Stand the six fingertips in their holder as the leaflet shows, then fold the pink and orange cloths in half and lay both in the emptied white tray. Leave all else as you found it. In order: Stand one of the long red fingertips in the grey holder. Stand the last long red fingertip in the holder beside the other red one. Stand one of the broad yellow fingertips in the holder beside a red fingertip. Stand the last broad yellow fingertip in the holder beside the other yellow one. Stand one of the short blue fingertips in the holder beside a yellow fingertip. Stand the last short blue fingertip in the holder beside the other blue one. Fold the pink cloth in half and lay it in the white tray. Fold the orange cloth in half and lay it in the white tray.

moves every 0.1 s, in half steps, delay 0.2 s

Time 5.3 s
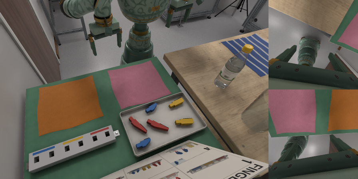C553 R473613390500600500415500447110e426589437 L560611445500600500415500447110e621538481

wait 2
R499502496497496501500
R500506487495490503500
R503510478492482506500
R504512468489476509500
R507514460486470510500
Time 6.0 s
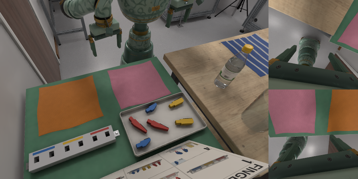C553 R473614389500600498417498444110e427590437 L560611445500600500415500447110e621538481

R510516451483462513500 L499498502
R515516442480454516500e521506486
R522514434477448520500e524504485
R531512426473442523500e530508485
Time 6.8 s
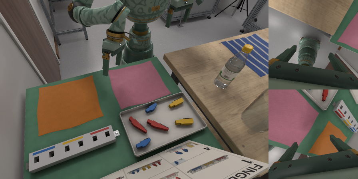C553 R481620364487593465473462411110e438592430 L559611445500600500415500447110e621538481

R602474416458414545500e547502478
R619462420454412550500e550498477
R637452432449410557500e551492475
R649442446444410561500e550488477
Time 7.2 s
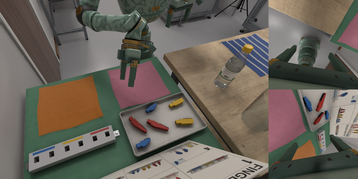C553 R499618345491575434539442429110e448593425 L559611445500600500415500447110e621538481

R656434461438410566500e547486478
R661428480432412570500e544480477
R659430498425414574500e540476475
R651434514420418577500
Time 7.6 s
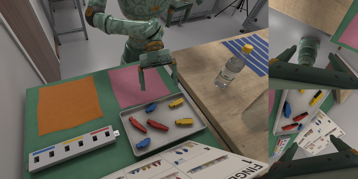C553 R531606332516543411591460497110e460590419 L560611445500600500415500447110e621538481

R639444532417422580500
R625458544412426580500
R609478553413428578500
R590500559413432578500
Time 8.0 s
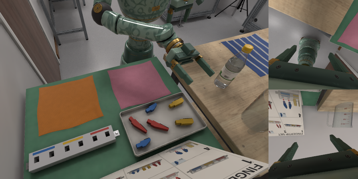C553 R563592334554512417577532555110e469583413 L560611445500600500415500447110e621538481

R566520560413436577500
R547538556418438574500
R526550549424440570500
R506556540432444566500e511470487
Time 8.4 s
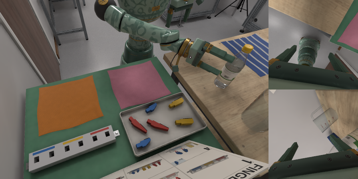C553 R583591346585508447512593534110e474575409 L560611445500600500415500447110e621538481

R490560530437446561500e509462484
R477558518445450558500
R467556510453456552500
R461548504460462546500
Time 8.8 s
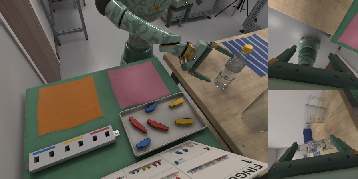C553 R586603355591532475462589475110e476569406 L559611445500600500415500447110e621538481

R460540499468466540500
R463530496474472534500e508478494
R470522496480478527500e506478494
R476516496485484520500
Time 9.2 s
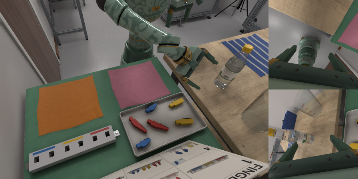C553 R578615355581557487449558437110e477565405 L559611445500600500415500447110e621538481

R484510497492490512500
R492502497
R497500501499500502500
hold
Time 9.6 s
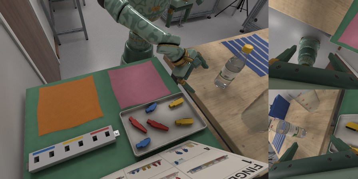C553 R573619354573567489450542424110e478562404 L560611445500600500415500447110e621538481

hold
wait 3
R501498503
hold
hold
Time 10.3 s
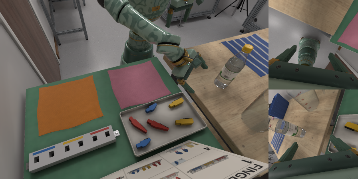C553 R572619354573568489450542424110e478561404 L559611445500600500415500447110e621538481

R492504504501502504460 L506502494499494502460
R480514510501502511460 L514508484501486504460
R459530522499506523460 L533516463503470509460
R446540537499510535468 L551526441506454515474
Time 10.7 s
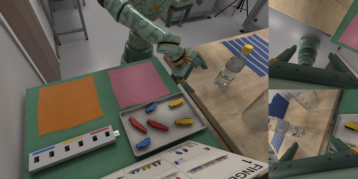C553 R572619355572569489449541424092e478561404 L560611445500600500416500445098e621538481

R450530555498512546500 L563532426508440520500
R468508570498512550500e534410492 L570536418510434520500
R494476576498512550500 L571536418511436518500
R513454576498512546500 L565532425511442516500
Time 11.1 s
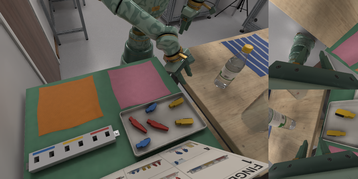C553 R562626363553583484436527428038e474551401 L570616433489599503439496421044e624544483

R516458558497510535500 L546524444509456511500
R511472535499506521500 L528514465506472506500
R507484517501502509500 L512506483503486503500
hold
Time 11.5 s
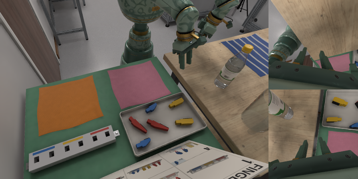C553 R563620377523595478425503434038e488534403 L583624417476597505476499403044e620552481

hold
hold
hold
hold
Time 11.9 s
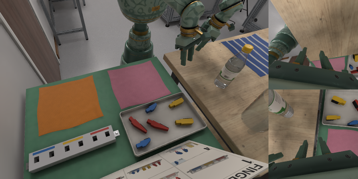C553 R564618379519596478425500434038e490532404 L585624415474596505483500402044e619553480

hold
hold
hold
L499498502
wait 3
B501499499
B503496497
B505492494
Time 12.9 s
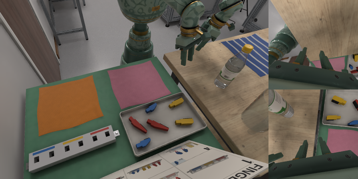C553 R564618379519596479425501434038e490532404 L585624415474597505483500402044e619553481

B508487490
B511482487
B513478484
B515475481
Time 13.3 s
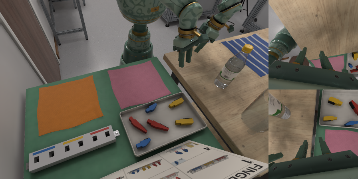C553 R560618375519596478423500436038e486532400 L582624410474597505481500402044e617553475

B518472479
B520469477
B521466475
B521464473
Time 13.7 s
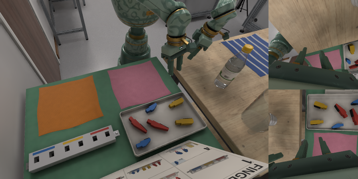C553 R546618361518596477420500440038e474532391 L569624396475597506475500403044e608553458

B522464472
B523463472
B523463472
B522463473
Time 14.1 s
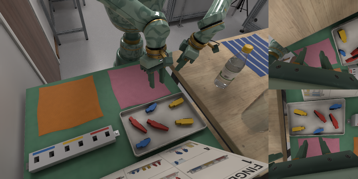C553 R524618343516596476415501447038e455532379 L551624376475597509467500405044e595553435

B522464473
B521466475
L499498502 B519469477
B517472478
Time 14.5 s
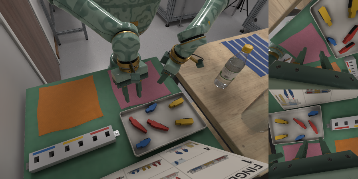C553 R501618327514596475411501454038e435532368 L530624356476597511460500408044e578553412

B516475481
B514478484
B511482487
B508487490
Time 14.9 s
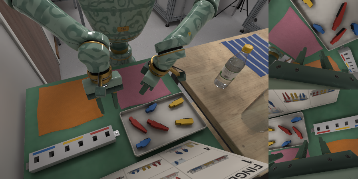C553 R481618315512596474408501460038e418532360 L512624343477597512454500411044e564553395

B506491493
R503498503499500502500
hold
R501498503
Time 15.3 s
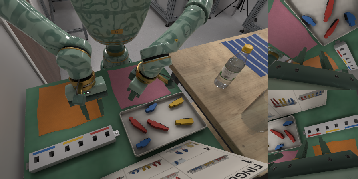C553 R471618310511596474407501463038e410532357 L503624337478597513451500413044e557553387

hold
hold
hold
hold
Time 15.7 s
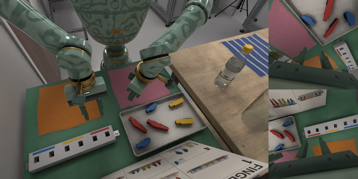C553 R471618310510596473407500463038e410532357 L503624336477597513451500413044e557553387

hold
hold
hold
R500498500e496502499 L499498502e505502497
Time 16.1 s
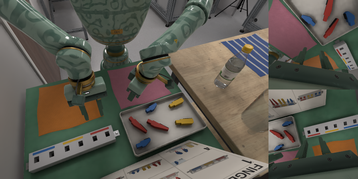C553 R471618309510596473407500463038e410532357 L503624336477597513451500413044e557553387

Re494504498 Le508506496
R499498502e494506498 L502498501e509508497
Re494506498 Le509508497
R499496502e492508497 L499496502e510510495
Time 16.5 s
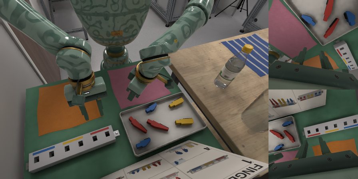C553 R471618309511596473407500463038e410533357 L503624337477597513451500413044e558553386

Re492510497 Le511510493
Re492512497 Le511512493
Re492514497 Le513514494
Re492514497 Le513514492
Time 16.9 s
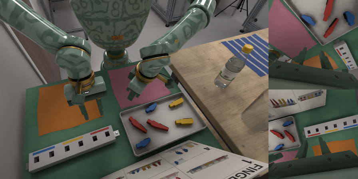C553 R471618310511596473407500463038e408535356 L503624337477597513451500413044e560555385

R500498500e491516497 Le513516492
Re491516497 Le513516492
Re492518497 L499496502e511518491
Re492518497 Le511518491
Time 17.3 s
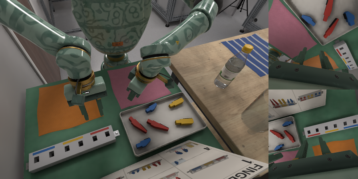C553 R471618309511596473407500463038e406538356 L503624336477597513451500413044e563559384

Re492518497 L499498502e511516491
Re492520497 Le509518491
Re492520497 Le509518491
Re492520497 Le509518491
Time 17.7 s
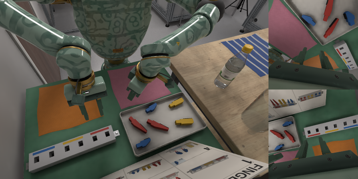C553 R471618309511596473407500463038e404542355 L503624336477597513451500413044e566562382

Re492520497 Le509518492
Re494518498 L499500502500502500500e507516492
Re496518499 Le507514492
Re497518497 Le507516492
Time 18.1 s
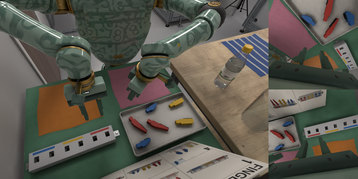C553 R471617309511596473407500463038e402546355 L503624336477597513451500413044e568566380

R500500500e497516497 Le506514494
Re497514497 Le504510495
Re499512497 L501502503e504510495
R500502500 Le503506497
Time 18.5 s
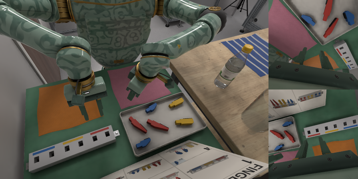C553 R471618309510596473407500463038e401550354 L503624336477597513451500413044e570570379

hold
Re499506497 L499500502e501506496
hold
hold
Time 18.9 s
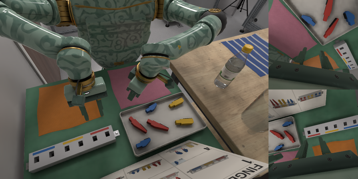C553 R471618309510596473407500463038e401552354 L503624336477597513451500413044e570571378

hold
hold
R503502499 L506504496
R508504496 L516510484
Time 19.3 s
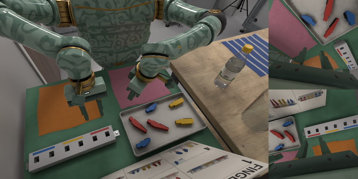C553 R471618309510596473407500463038e401552354 L503624336477597513451500413044e570572378

L539522466
L559534448
L574542436
L578544431498498499500
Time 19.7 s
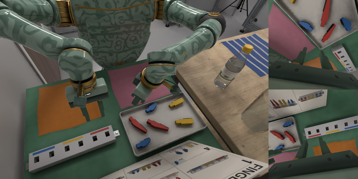C553 R472618309510596473407500463038e402553353 L509628331477597513451500413044e571574377

L566538440
L551530456
L529516476
L509504491
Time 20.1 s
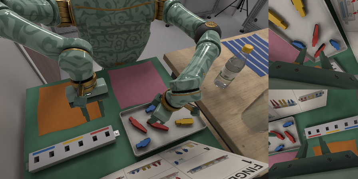C553 R472618309510596473407500463038e402553353 L524636317477596513451500413044e570581376

L501500498
hold
hold
hold
hold
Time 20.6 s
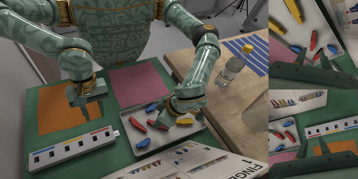C553 R472618309510596473407500463038e402553353 L527638315478597512451500413044e569583375

L497502503
L496508505
L495520509
L492532510500498500500
L489540509
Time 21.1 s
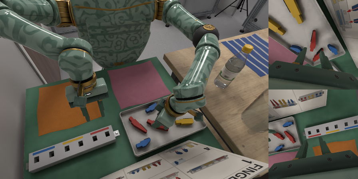C553 R472618309510596473407500463038e402553353 L526639316478597512451500413044e569584375

L489542507
L492536506
L494526504
L497512503
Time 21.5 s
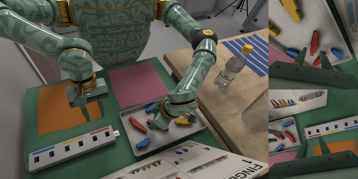C553 R472618309510596473407500463038e402553353 L524648317477597512452500412044e570588375

hold
hold
L499500502500500500460
L499500502500500500460
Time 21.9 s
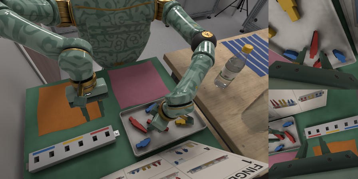C553 R472618309510596473407500463038e402553353 L523651318477597512452500412044e570590375

L500498500500500500471
L500498500
hold
hold
